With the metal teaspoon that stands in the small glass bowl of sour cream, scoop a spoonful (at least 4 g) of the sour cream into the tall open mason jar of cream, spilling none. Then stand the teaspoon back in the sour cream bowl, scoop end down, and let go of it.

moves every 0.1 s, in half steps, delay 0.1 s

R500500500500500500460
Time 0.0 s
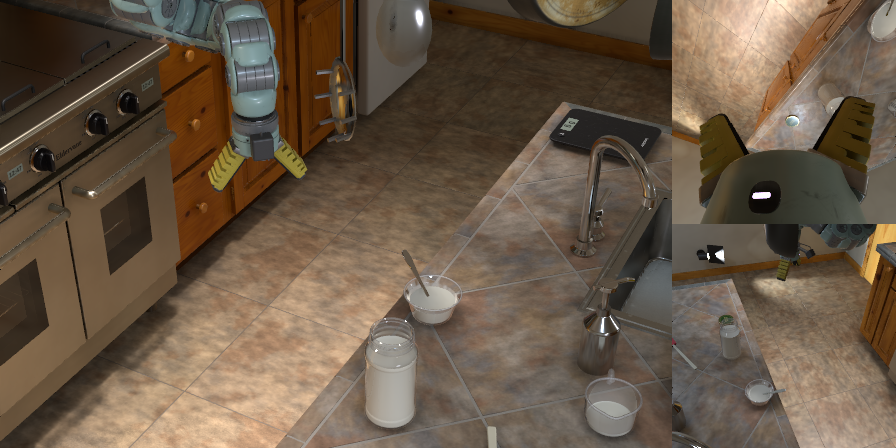C535 R465734616499600501597501526087e457687654

R508502506503500495460
R520506517510502487460e508482506
R537512534519504476500e508480506
R557518548528506465460e497496500
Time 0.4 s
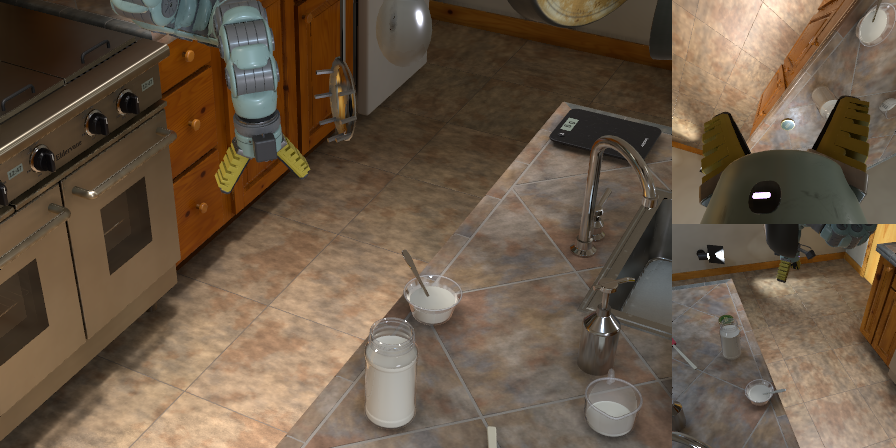C535 R470736620509599508596490524077e458684655

R569518559536508456463e486510496
R575516562539510451500e483514499
R576512564541510449500e484520500
R576510564541508449500e486528502
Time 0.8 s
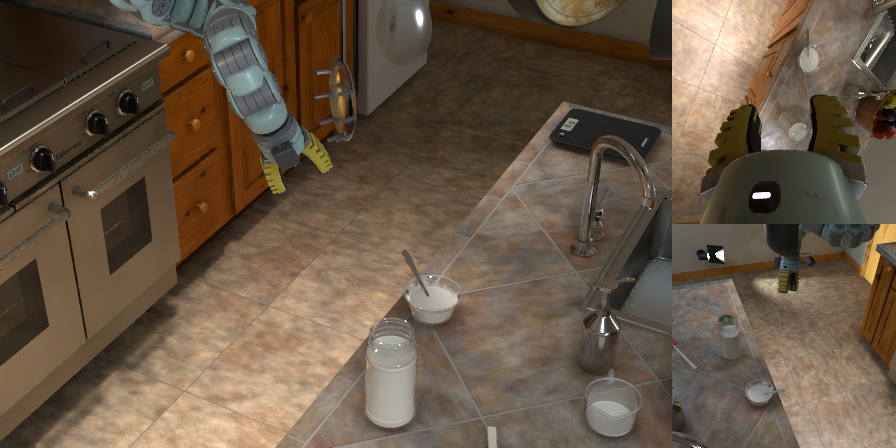C535 R486739633542585532588453510045e455687655

R573506564539508448500e486540502
R572504562541510446500e488546505
R567500556541510449500e490552503
R561500553539508451500e494552502
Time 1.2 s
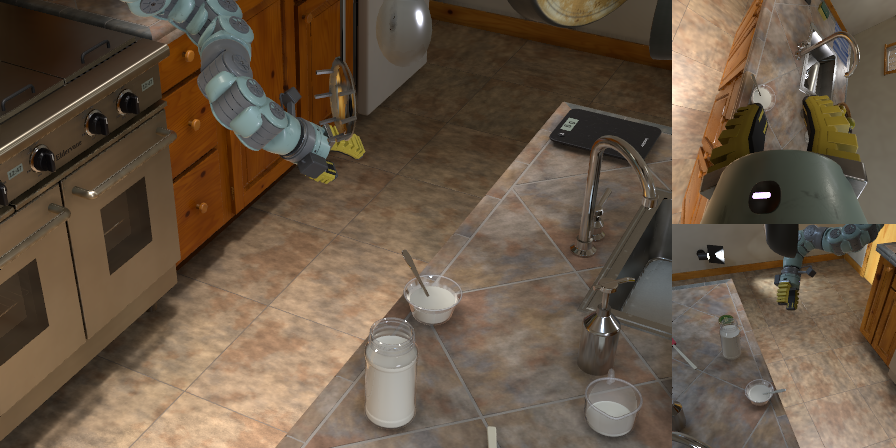C535 R502740646572551547563424486041e453696655

R552498548536508456500e500546500
R544496542533508461500
R538498536530508464500
R530500529524506469500
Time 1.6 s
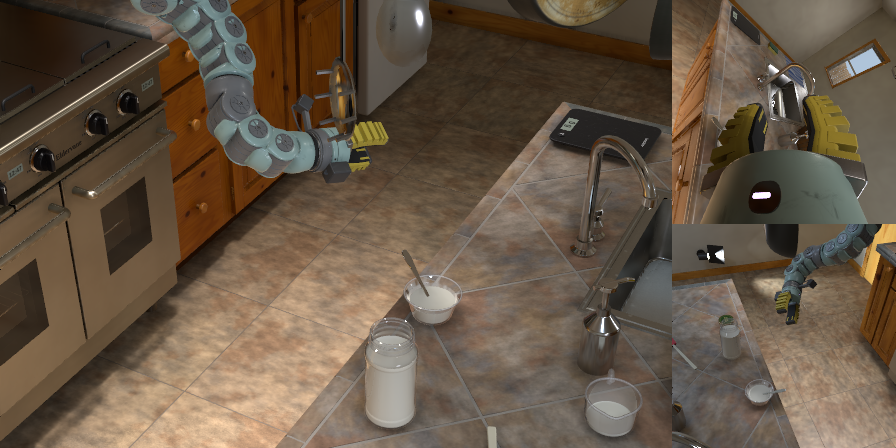C535 R513739654585514550536414463041e453705655

R521500521517504477500
R510500512512502487500
hold
hold
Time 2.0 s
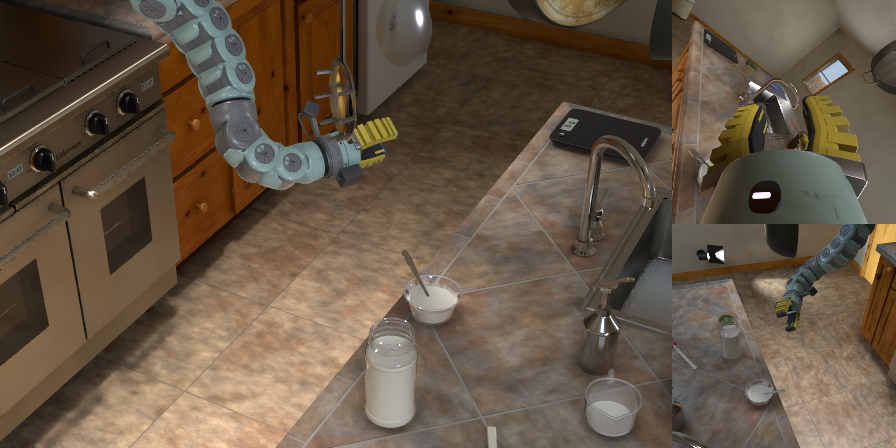C535 R516739657587500549525415455041e453709652

hold
hold
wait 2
R501506502
R501514502e500514500
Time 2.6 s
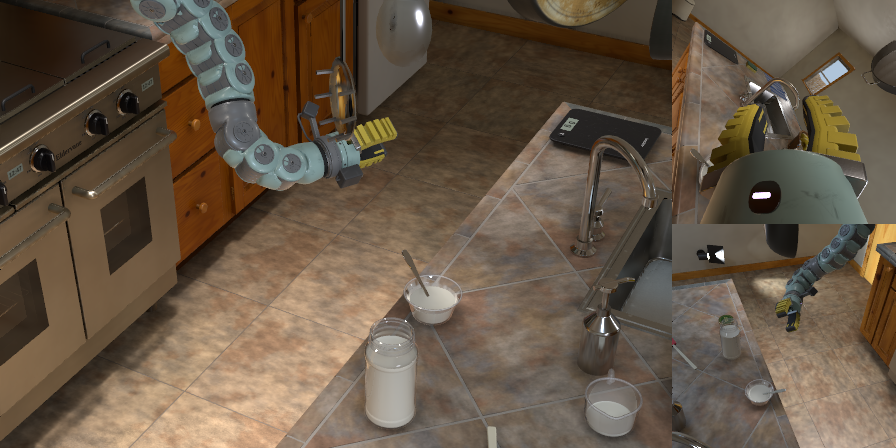C535 R516739657587500549526415455041e453710652

R500524500e500524503
R498532501e501532504
R500538500e501538502
R500546500e499544498
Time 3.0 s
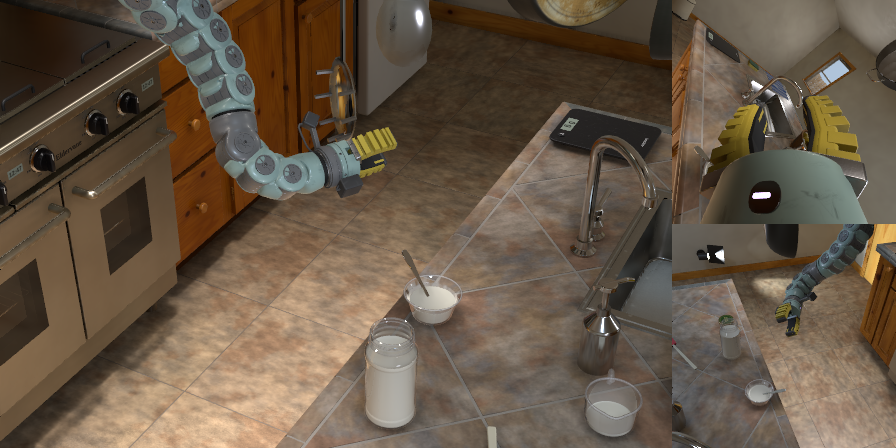C535 R516746657587500549526415455041e453716652

R500552500e496548493
R499550498e496546493
R500544500e499542498
R500540500e500540503
